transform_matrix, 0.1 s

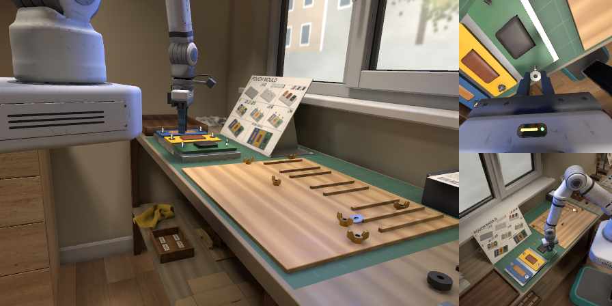R 439 196 95, 1 1 -100, -69 -72 -1, 21. Base. Camera -95 -633 270, 64 73 -24, 76 -65 5
matrix: 0.720 -0.694 0.005 0.439 -0.694 -0.720 0.008 0.196 -0.002 -0.010 -1.000 0.095; gripper: 0.021
base: 0.000 0.000 0.000

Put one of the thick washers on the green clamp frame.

matrix: 0.720 -0.694 0.006 0.440 -0.694 -0.720 0.008 0.196 -0.002 -0.010 -1.000 0.077; gripper: 0.000
